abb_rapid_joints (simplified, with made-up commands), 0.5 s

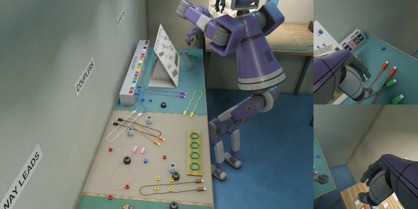R joints 151 69 -98 130 80 -88 70, 442 -240 332, 0 0 -100, 98 -17 0, 22, tips 15 28 124, 24 65 126, 6 66 125, -10 40 66. L joints 129 2 -117 97 71 -87 133, 494 -35 117, -1 0 -100, -82 -58 1, 23, tips 15 -28 125, 24 -66 125, 7 -66 125, -10 -40 66. Torso joints 425. Base. Camera -791 1338 966, 62 -50 -60, -63 -78 -1
T_ROB_R: MoveAbsJ [150.9,68.9,-97.9,130.0,79.9,-88.3,69.8], v10, fine, tool0;
T_ROB_R: g_MoveTo 22.2;
T_ROB_R: Set_thumb [14.9,28.3,124.1];
T_ROB_R: Set_index [23.8,65.4,125.6];
T_ROB_R: Set_middle [6.1,65.6,125.3];
T_ROB_R: Set_ring [-10.2,40.1,65.9];
T_ROB_L: MoveAbsJ [128.6,1.8,-116.7,97.5,70.8,-86.8,133.4], v10, fine, tool0;
T_ROB_L: g_MoveTo 22.6;
T_ROB_L: Set_thumb [14.7,-28.1,124.6];
T_ROB_L: Set_index [23.9,-65.7,125.4];
T_ROB_L: Set_middle [6.7,-65.6,125.3];
T_ROB_L: Set_ring [-9.9,-40.4,65.6];
Set_torso [424.5];
Set_base [0.0,0.0,0.0];

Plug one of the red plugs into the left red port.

T_ROB_R: MoveAbsJ [150.8,69.0,-98.0,130.1,79.9,-88.2,69.8], v10, fine, tool0;
T_ROB_R: Set_thumb [15.0,28.2,124.1];
T_ROB_R: Set_index [23.8,65.5,125.6];
T_ROB_R: Set_middle [6.8,65.3,125.6];
T_ROB_R: Set_ring [-10.2,40.1,66.0];
T_ROB_L: MoveAbsJ [115.3,-2.0,-115.1,81.8,60.6,-85.4,127.1], v150, fine, tool0;
T_ROB_L: g_MoveTo 22.5;
T_ROB_L: Set_thumb [14.8,-28.0,124.6];
T_ROB_L: Set_index [24.0,-65.1,124.6];
T_ROB_L: Set_middle [6.9,-65.0,125.1];
T_ROB_L: Set_ring [-9.6,-40.3,64.9];
Set_base [-0.1,0.1,0.0];
